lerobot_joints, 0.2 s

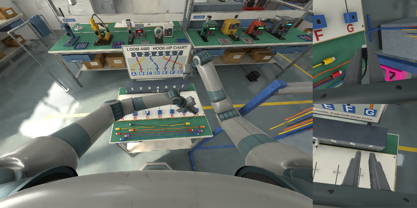R joints 43 20 -25 95 25 -98 22, 761 -231 1062, 50 4 -87, 7 -100 0, 19. L joints 52 2 -81 84 59 -47 79, 525 -284 939, 5 -71 -71, 6 -70 71, 13. Torso joints 879. Base. Head 0 54. Camera 130 -2 1594, 58 0 -82, 0 -100 0
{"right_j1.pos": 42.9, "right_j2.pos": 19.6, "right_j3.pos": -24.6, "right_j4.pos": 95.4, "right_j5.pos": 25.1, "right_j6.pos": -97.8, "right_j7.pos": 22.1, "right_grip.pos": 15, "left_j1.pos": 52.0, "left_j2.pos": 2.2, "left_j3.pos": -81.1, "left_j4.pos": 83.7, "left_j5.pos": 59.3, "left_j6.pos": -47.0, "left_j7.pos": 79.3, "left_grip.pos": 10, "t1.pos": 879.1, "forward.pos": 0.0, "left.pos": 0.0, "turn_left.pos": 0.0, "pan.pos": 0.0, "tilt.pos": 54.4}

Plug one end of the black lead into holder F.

{"right_j1.pos": 42.8, "right_j2.pos": 19.6, "right_j3.pos": -24.6, "right_j4.pos": 95.3, "right_j5.pos": 25.0, "right_j6.pos": -97.7, "right_j7.pos": 22.1, "right_grip.pos": 15, "left_j1.pos": 50.4, "left_j2.pos": 2.9, "left_j3.pos": -76.7, "left_j4.pos": 84.0, "left_j5.pos": 59.4, "left_j6.pos": -50.4, "left_j7.pos": 94.5, "left_grip.pos": 0, "t1.pos": 880.1, "forward.pos": -0.1, "left.pos": 0.0, "turn_left.pos": 0.0, "pan.pos": -0.1, "tilt.pos": 54.4}
